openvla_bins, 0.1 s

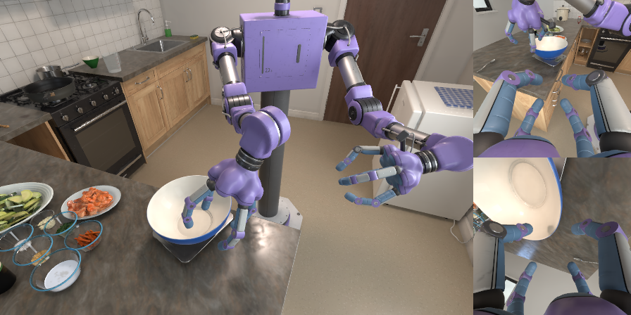R -56 163 614, -44 82 36, 40 54 -75, 110, tips 0 -65 179, 64 0 179, 0 65 179, -65 0 179. L 310 66 691, -93 28 25, -24 -96 16, 61, tips 0 40 179, 40 1 178, 0 -40 179, -40 0 178. Camera 1579, -4 -79 -61

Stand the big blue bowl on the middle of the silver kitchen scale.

133 132 140 131 124 139 144 128 128 128 128 128 128 128 128 128 128 128 128 128 128 128 128 128 128 79 128 128 128 128 128 128 128 128 128 128 128 128
